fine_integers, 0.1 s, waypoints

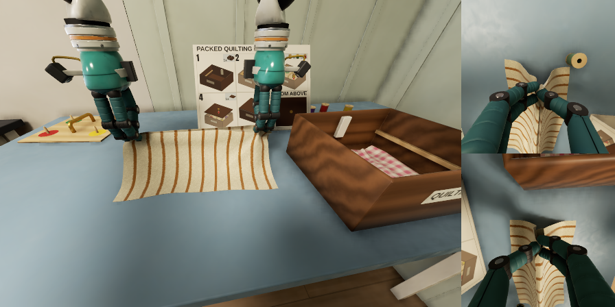R 518 -133 106, 0 0 -100, -100 -1 0, 0, tips 0 -5 145, 12 6 146, -12 7 146. L 518 150 106, 0 1 -100, 100 0 0, 0, tips 0 6 145, 12 -6 146, -12 -7 147. Base. Head -9 34. Camera 195 -13 255, 82 -12 -57, -15 -99 0
51791,-13335,10560,-22302,22121,84,0,0,-550,14468,1152,638,14563,-1152,695,14572,51791,15020,10567,-22200,-22193,-109,0,0,639,14489,1151,-608,14583,-1152,-665,14671,0,0,0,-1494,6014

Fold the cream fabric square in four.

53785,-13114,17546,-22435,21998,80,0,0,1239,13457,1151,-631,13981,-1152,-669,13988,53938,15434,17563,-21984,-22326,-75,0,0,-1168,13557,1152,664,13973,-1151,839,13995,1,35,0,-1471,5990
